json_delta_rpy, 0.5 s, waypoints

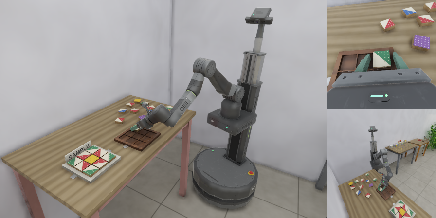R 776 -188 33, 25 -75 -62, -95 -32 0, 67. Base. Camera 1351 738 666, -59 -69 -43, -76 65 1

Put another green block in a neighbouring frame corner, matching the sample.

{"arm": {"position": {"x": -16.0, "y": -3.9, "z": 28.6}, "rotation": {"roll": -0.1, "pitch": -0.4, "yaw": -1.5}}, "base": {"forward": 0.0, "left": -0.2, "turn_left": 0.0}}
